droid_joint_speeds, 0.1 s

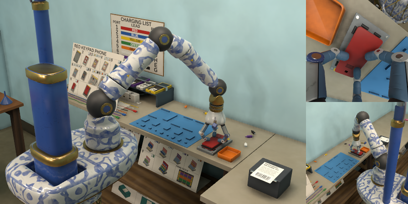R joints 19 43 -15 97 16 42 -132, 496 -244 24, 1 0 -100, 0 100 0, 39, tips 0 -28 131, 23 14 131, -23 14 131. Torso joints 511. Base. Camera -786 -1014 838, 69 61 -39, 66 -75 0

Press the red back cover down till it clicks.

[-0.01, -0.15, -0.03, 0.04, -0.05, 0.10, 0.02, 0.64, 0.000, -0.027, 0.005, 0.015, 0.013, 0.002, -0.019, 0.008, 0.005, 0.000, 0.000, 0.000, 0.00]
